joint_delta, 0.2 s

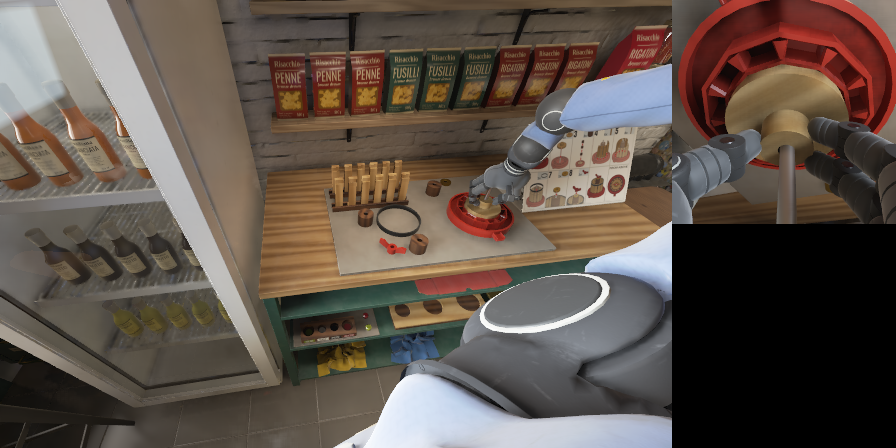R joints 36 119 -61 119 -47 -11 59, 416 -859 96, 27 -31 -91, 76 65 1, 34, tips 0 -29 176, 15 28 178, -15 29 178. Torso joints 618. Base. Camera 120 -56 639, 60 -41 -68, -57 -82 0

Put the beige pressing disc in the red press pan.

R496492494496503496499485t500514495i500490497m500486496 B500500500
